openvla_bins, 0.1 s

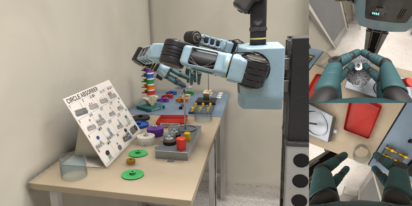R 201 -114 1659, 5 97 23, -14 -22 97, 54, tips 19 -35 131, 19 35 131, -19 34 131, -19 -35 131. L 134 -98 1432, 87 48 6, -6 24 -97, 0, tips 18 7 130, 19 -6 130, -19 -21 132, -19 11 132. Base. Camera 506, -5 -97 -23

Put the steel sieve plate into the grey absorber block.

128 128 128 128 128 128 123 128 128 128 128 128 128 128 128 128 128 128 128 128 130 128 128 128 128 1 128 128 128 128 128 128 128 128 128 128 128 128 128 128 128
